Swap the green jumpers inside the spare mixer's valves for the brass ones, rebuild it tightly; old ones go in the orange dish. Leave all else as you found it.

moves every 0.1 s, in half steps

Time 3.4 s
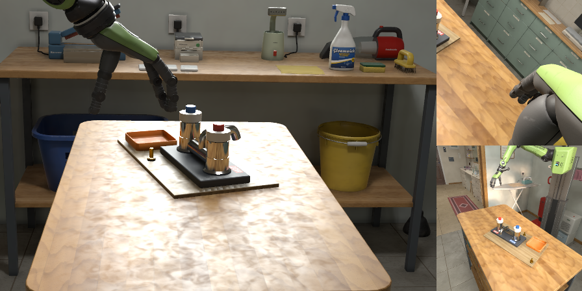C517 R467569531500600500591500541096t515488623i521606624m504606625r487607622e397468505

hold
R500498500
R501496497501500497500
R505490492500502493500
R509482488503504489500
R514474480502506485500
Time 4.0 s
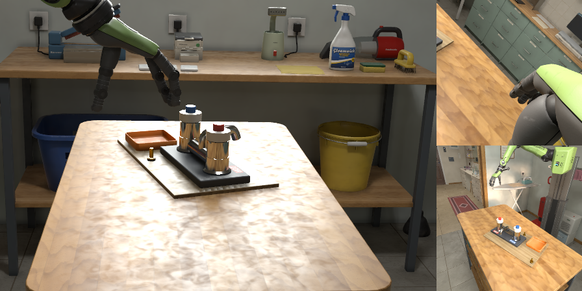C517 R469566529506600501592494539096t515488623i521606624m504606625r487607622e396468502

R516468476505508481500
R516462472504508476500
R516456469505510474500
R516452465506514471500
R515450463505516469500
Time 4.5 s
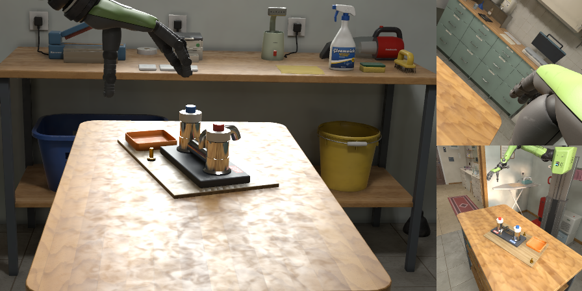C517 R474555521529596504591471529096t515488623i521606624m504606625r487607622e388470490

R510448463505518466500
R509446464505520466500
R504446465506524468500
R500448469506526468500
R494450475507528470500
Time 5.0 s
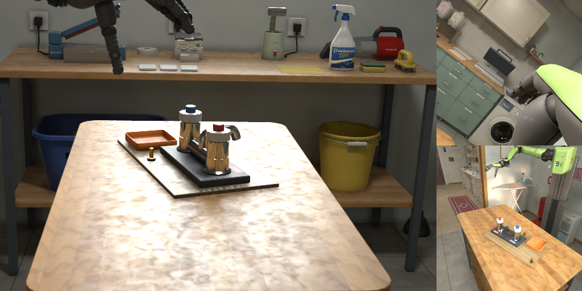C517 R477541512555583499583445509096t515488623i521606624m504606625r487607622e375481474

R489454478509530473500
R489462474510532478500
R488476465508536483500
R488490461507540489500
R488504465509540495500
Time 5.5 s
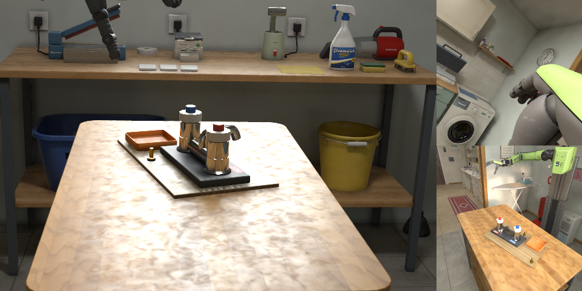C517 R474534503565574486571433479096t515488623i521606624m504606625r487607622e367505468

R488514472509538504500
R490524476511538510500
R491534485512534516500
R489542502511528522500
R489544521513522525500
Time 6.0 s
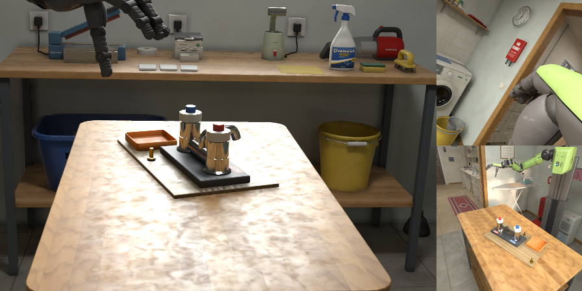C517 R471543500549584476569446452096t515488623i521606624m504606625r487607622e370534480

R488542538515516528500
R488540554514510531500
R488534568514504531500
R489526577515498528500
R487518583514494527500
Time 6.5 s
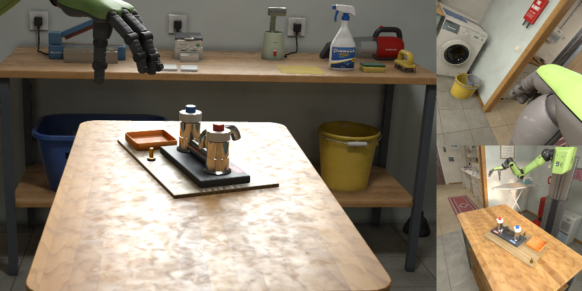C517 R467552516524596487578473443096t515488623i521606624m504606625r487607622e379548501

R487510583514492527500
R488506580512490523500
R489500575510488520500
R489496566509488518500
R489494558507488515500
